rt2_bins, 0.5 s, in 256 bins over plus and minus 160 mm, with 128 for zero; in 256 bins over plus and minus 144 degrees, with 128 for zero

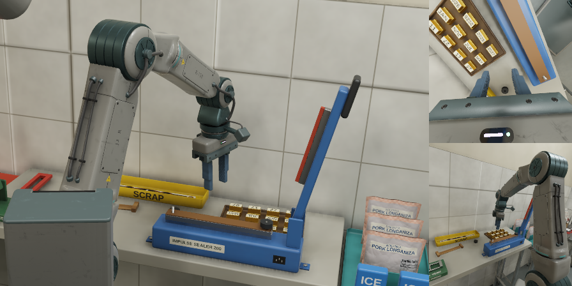R 433 -289 985, 3 -7 -100, -67 74 -7, 43. Base. Camera -885 -93 1602, 92 -13 -36, -12 -99 5

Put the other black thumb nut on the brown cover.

0 187 178 123 130 129 181 156 128 128 128
